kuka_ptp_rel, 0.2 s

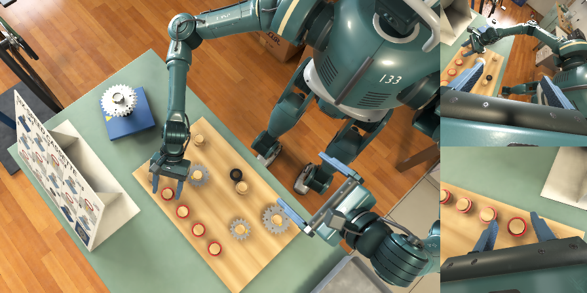R joints 54 53 -69 91 -125 41 20, 594 -256 61, 62 25 -75, 38 -92 1, 62. L joints 84 28 -45 84 -56 91 -20, 443 33 449, -26 -81 -53, -95 11 30, 110. Torso joints 427. Base. Camera 665 -16 1084, -27 -18 -95, -61 80 2

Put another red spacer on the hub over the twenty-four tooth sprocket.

R: PTP_REL {A1 -0.73, A2 -0.36, A3 -0.13, A4 -0.92, A5 -0.31, A6 -1.00, A7 -0.29}
